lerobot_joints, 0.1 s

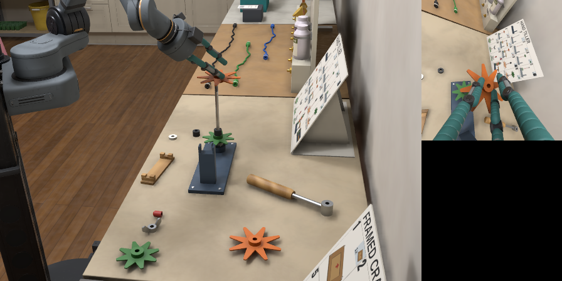R joints -45 110 33 105 48 63 -52, 544 -170 280, 73 18 -66, 64 15 75, 36. Torso joints 822. Base. Camera 43 -1511 792, 29 84 -46, 94 -35 -4
{"j1.pos": -44.7, "j2.pos": 109.5, "j3.pos": 32.5, "j4.pos": 104.7, "j5.pos": 48.1, "j6.pos": 63.4, "j7.pos": -51.7, "grip.pos": 28, "t1.pos": 821.6, "forward.pos": 0.0, "left.pos": 0.0, "turn_left.pos": 0.0}

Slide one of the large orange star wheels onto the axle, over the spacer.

{"j1.pos": -45.8, "j2.pos": 110.8, "j3.pos": 31.9, "j4.pos": 106.6, "j5.pos": 48.7, "j6.pos": 63.0, "j7.pos": -52.9, "grip.pos": 24, "t1.pos": 821.7, "forward.pos": 0.0, "left.pos": 0.0, "turn_left.pos": 0.0}
